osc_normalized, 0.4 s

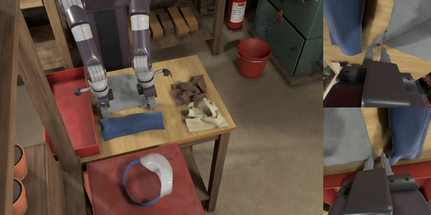R 593 -96 825, -1 1 -100, 100 1 -1, 24. L 593 109 827, 0 13 -99, -100 0 0, 24. Base. Camera 1572 -66 1874, -66 15 -74, 24 97 -3

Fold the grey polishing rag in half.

[-0.025, 0.007, 0.196, -0.002, -0.042, 0.000, 0.41, -0.013, 0.005, 0.199, -0.169, -0.035, 0.000, 0.40, 0.000, 0.000, 0.000]
